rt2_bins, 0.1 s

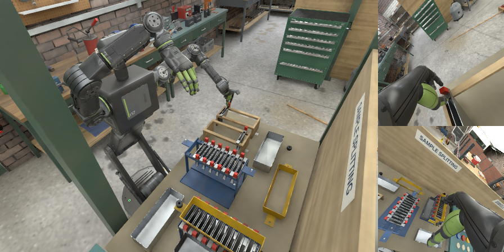R 427 9 624, 0 0 -100, 100 0 0, 96, tips 15 -12 123, 21 106 124, 4 106 125, -13 107 122, -28 104 102. L 290 621 126, 0 0 -100, 11 -99 0, 15, tips 15 -26 125, 15 -68 126, 6 -43 74, -10 -40 66, -22 -39 59. Base. Camera 892 -489 1024, -50 55 -67, 77 64 -5

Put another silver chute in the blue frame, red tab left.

0 128 128 128 128 128 128 0 128 128 128 128 128 128 128 128 128 128 128 128 128 128 128 128 128 128 128 128 128 220 128 125 128 128 131 128 128 128 128 128 128 128 128 128 128 128 128 128
